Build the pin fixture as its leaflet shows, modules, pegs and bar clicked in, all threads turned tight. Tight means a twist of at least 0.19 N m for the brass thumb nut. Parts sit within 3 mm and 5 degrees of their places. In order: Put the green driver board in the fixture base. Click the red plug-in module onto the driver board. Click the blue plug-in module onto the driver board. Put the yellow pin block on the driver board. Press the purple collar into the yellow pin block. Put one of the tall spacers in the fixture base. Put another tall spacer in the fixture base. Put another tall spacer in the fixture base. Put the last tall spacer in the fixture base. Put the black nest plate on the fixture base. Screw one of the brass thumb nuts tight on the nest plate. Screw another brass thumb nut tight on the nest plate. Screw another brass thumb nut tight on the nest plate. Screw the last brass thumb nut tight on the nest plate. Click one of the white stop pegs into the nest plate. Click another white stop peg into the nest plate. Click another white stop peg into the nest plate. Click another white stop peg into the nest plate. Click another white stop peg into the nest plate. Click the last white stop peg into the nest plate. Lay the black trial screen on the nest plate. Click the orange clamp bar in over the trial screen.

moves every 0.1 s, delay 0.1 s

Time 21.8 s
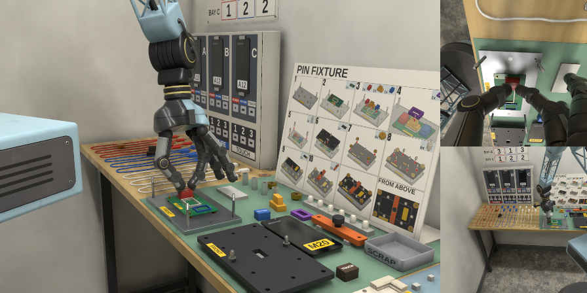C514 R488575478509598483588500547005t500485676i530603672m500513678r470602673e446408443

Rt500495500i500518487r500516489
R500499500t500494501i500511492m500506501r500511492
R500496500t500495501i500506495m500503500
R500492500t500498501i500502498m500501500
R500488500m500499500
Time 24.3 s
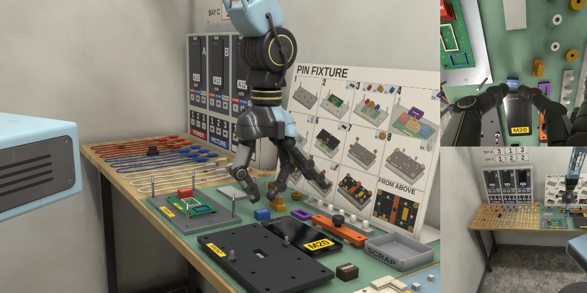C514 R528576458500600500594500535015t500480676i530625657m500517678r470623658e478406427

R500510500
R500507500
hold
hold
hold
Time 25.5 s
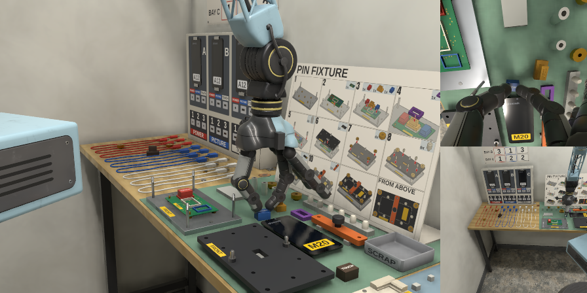C514 R528580457500600500594500534006t500484676i530625657m500514678r470623658e481409428

Rt500503499m500495498
Rt500508496i500495504m500487494r500499501
Rt500513493i500493506m500480489r500495504
Rt500515493i500492506m500477488r500491507
R499499500i500492506r500491507
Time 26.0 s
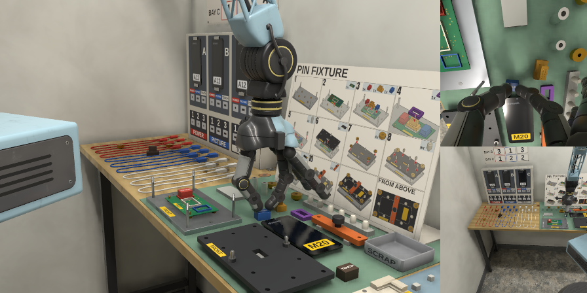C514 R529580457500600500594500534005t500485676i530620661m500513679r470620661e481409428

R499494500i500492506r500492506
R498482500500499501500i500492505r500492505
R495465500501497502500i500492505r500492505
R486458500502496503500i500492505r500492505
R472463500502495504500i500492505r500492505
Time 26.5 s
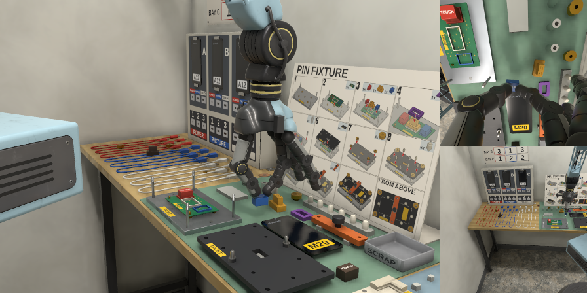C514 R527569458498600501593501537005t500485676i530608669m500513679r470607670e477404424

R461476501502495504500i500492504r500493504
R454491501502495504500i500492504
R454506501501495505500i500493504
R460522501501495505500r500498501
R471528501501496504500
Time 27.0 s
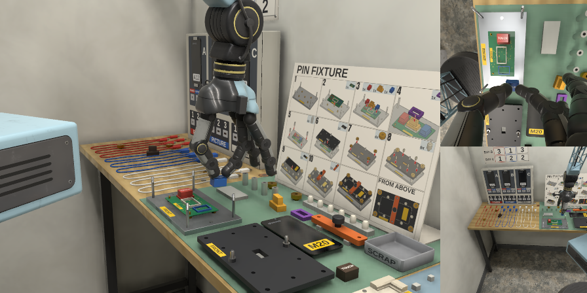C514 R505563458491600504589506545005t500485676i530597675m500513679r470600675e469394415

R487522500501498503500
R497512499
R500505499
hold
R500500500
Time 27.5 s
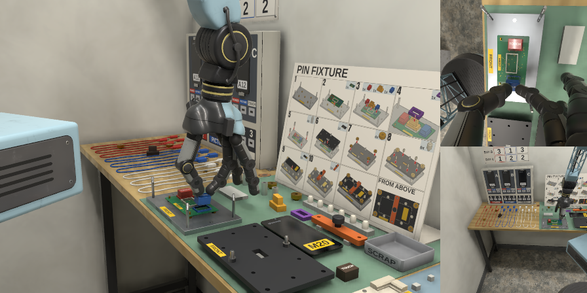C514 R499572458487599505587509548005t500485676i530595677m500513679r470598675e474398419

hold
hold
R499503502
R498506503499500499500
R499507503
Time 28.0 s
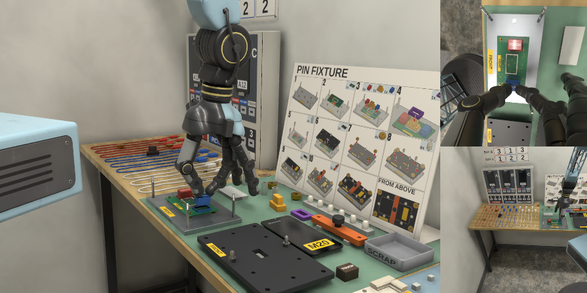C514 R499572459488599505587509548005t500485676i530595677m500513679r470598675e474398419

R499504501
R500502499
R501501499
hold
R502500499
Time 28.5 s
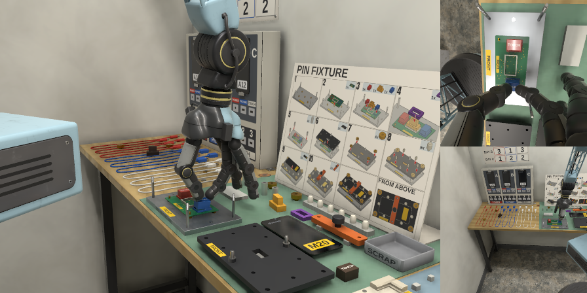C514 R499574459488599504587508548005t500485676i530595677m500513679r470598675e474400421

R502501499
R501502500499500500500
R500502500498500498500
R499502500498500495500
R497503501497500492500
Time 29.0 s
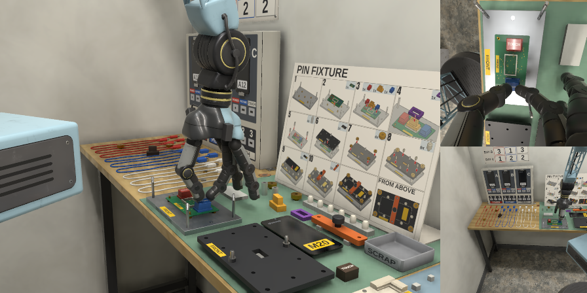C514 R499575459490599502588508548004t500485676i530595677m500513678r470598675e474400423

R495503501496500491500e470501518
R496503501497500493500e479501513
Re491502507
hold
hold
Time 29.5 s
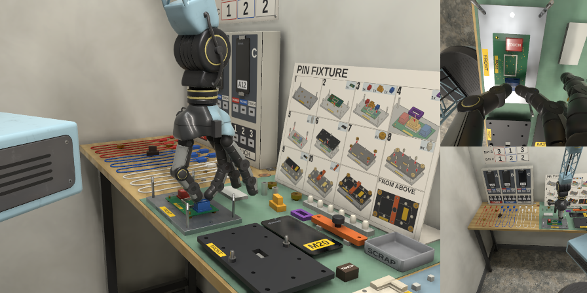C514 R498575460500600498588501547005t500485676i530595677m500513678r470598675e463400428

R500506500t500518491i500501499m500473486r500499500
R500509500t500526486i500502499m500461477
R500510500t500528485i500501499m500459475r500499500
R499512500r500498501
Ri500499500m500459474
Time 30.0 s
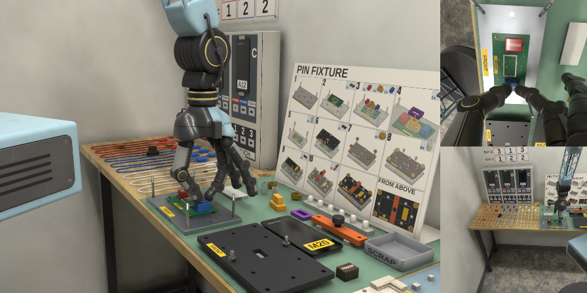C514 R498575460500600498588501547005t500485676i530596676m500513678r470597675e463400429

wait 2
R499507499t500525487i500503499m500463478r500502499
R499503499t500513493i500513493m500480489r500514492
R499502499t500497499i500524486m500501498r500523486
Rt500492500i500521487m500509500r500518489
R500501500t500490500i500516489m500510500r500516489
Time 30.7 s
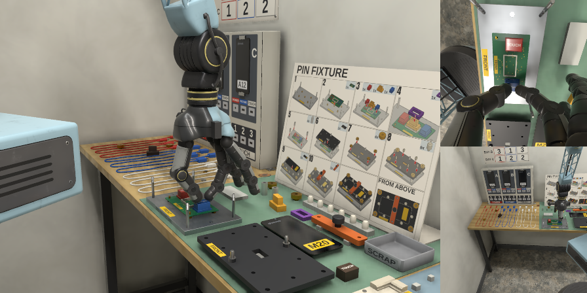C514 R498575460500600498588501547005t500485675i530607670m500513678r470607670e463400429

R500500500t500489501i500509492m500510501r500510492
R500497500t500491501m500504501
R500492500t500498500i500503497m500500501
R500487500t500501500m500499500
R501486501500498500500
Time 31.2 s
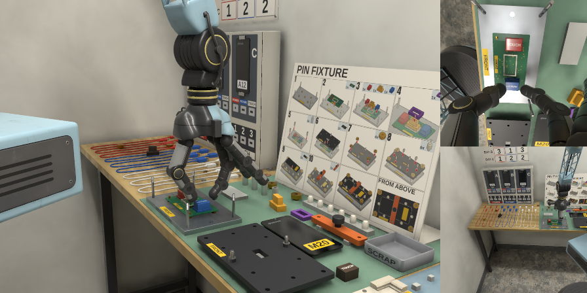C514 R498574459500600498588501547026t500474676i530624657m500523678r470625657e463399428

R506491502500489500500t500502500
R511497503500478500500
R515501504500470500500
R517501504501465499500
R518500505502463499500
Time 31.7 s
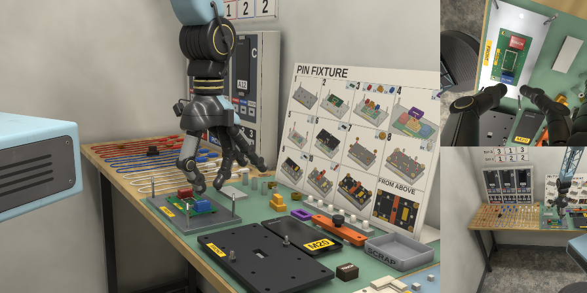C514 R502570461501600498571501571023t500476676i530625657m500522678r470625657e465398424

R519499505502462500500
R518500505501462500500
R518500505501463500500
R518500506501463500500
R519500505502463501500
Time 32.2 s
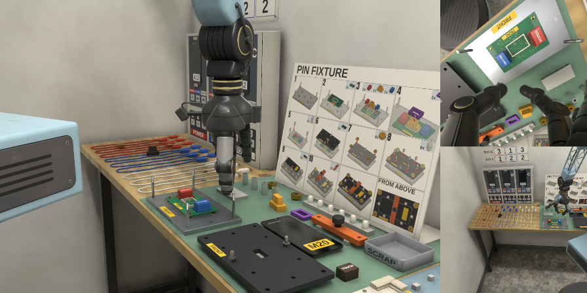C514 R512570464502600501507499600023t500476676i530625657m500522678r470625657e479399417

R519500505502463501500
R519500504501463501500
R518500506501463501500
R518501505501463501500
R519500505501463501500
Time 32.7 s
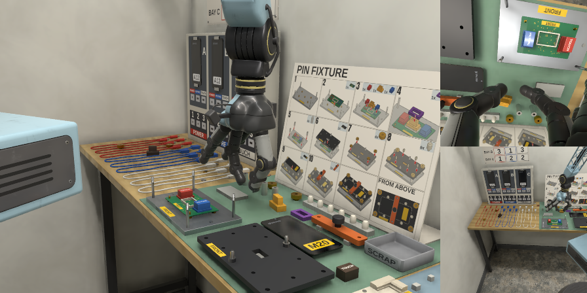C514 R521570466499600503446497584023t500476676i530625657m500522678r470625657e495404408

R519500506501463501500
R519500506501463501500
R518501505501463501500
R518501505501463501500
R517502506500465501500
